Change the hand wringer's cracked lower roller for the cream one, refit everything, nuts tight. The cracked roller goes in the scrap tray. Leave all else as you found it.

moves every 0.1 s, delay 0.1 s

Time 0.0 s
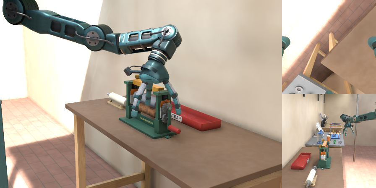C513 R512577536500600500574500567148t500416653i573542653m427542653e464522572

hold
R500497500
R500490500e500491500
R500482500e500483500
R500476500e500479500
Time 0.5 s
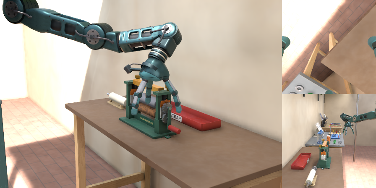C513 R512574536500600500574500567148t500416653i573542653m427542653e464521572

R499477501e500481500
R500479500e500480500
R500483500e500481500
R500488500e499483500
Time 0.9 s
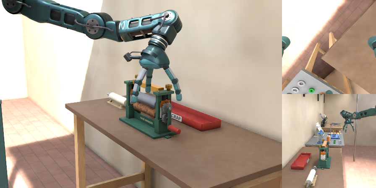C513 R512564536500600500574500567148t500416653i573542653m427542653e464512572

hold
hold
hold
hold
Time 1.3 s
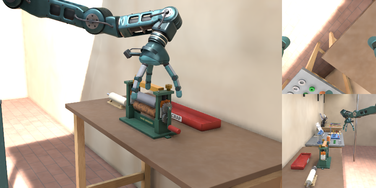C513 R512562536500600500574500567148t500416653i573542653m427542653e464507572

hold
B500500502
B502500507
B505500515
B508500524
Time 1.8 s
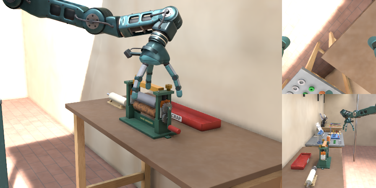C513 R513562537500600500574500567148t500416653i573542653m427542653e464507573

R501500503 B510500533
B513500541
B515501548
R500500501 B517501555
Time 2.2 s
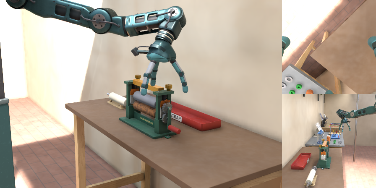C513 R520562554500600500567500574148t500416653i573542653m427542653e468508584

R500500502 B519501560
B521501565
B523501571
B524502576
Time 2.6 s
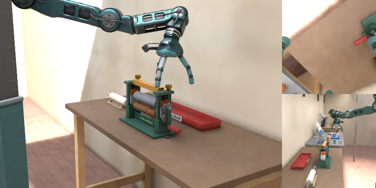C513 R529562587500600500553500585148t500416653i573542653m427542653e473508608

B525502579
B525502580
B526502581
R499499500 B526502583
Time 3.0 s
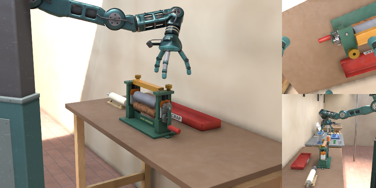C513 R532562632500600500532500595148t500416653i573542653m427542653e473508639

B526502582
B525502580
B525502578
B524502576
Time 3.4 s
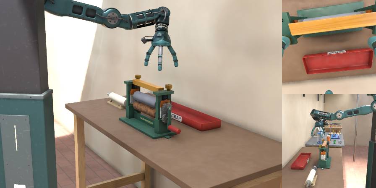C513 R524562679500600500507500600148t500416653i573542653m427542653e464508671

B523502572
B521502566
R500500499 B520502561
B518502554
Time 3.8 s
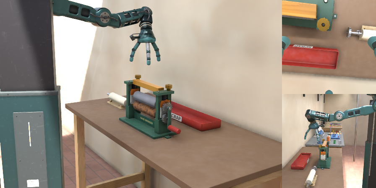C513 R506562718500600500485500599148t500416653i573542653m427542653e450508697

B515501548
B513501541
R501499498 B511501535
R501499498 B508501526
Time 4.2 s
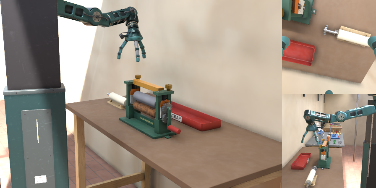C513 R490563742500600500470500595148t500416653i573542653m427542653e438507713

B505501517
R501500498 B503501510
B499501505
B493501504
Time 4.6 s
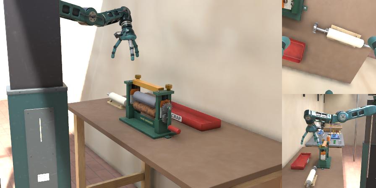C513 R483562751500600500465500594148t500416653i573542653m427542653e433508718

B484501507
B476500513
B468500519
B460500522
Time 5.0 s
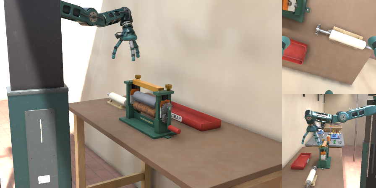C513 R484563746500600500464500593148t500416653i573542653m427542653e434508713

B453499524
B448499528
B443498529
B438498530
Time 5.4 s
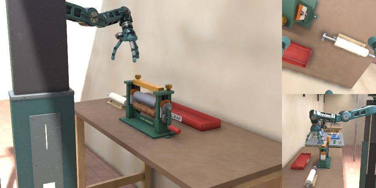C513 R485562733500600500459500591148t500416653i573542653m427542653e437508697

B434498531
B431497531
B430497532
R500500500 B429497531
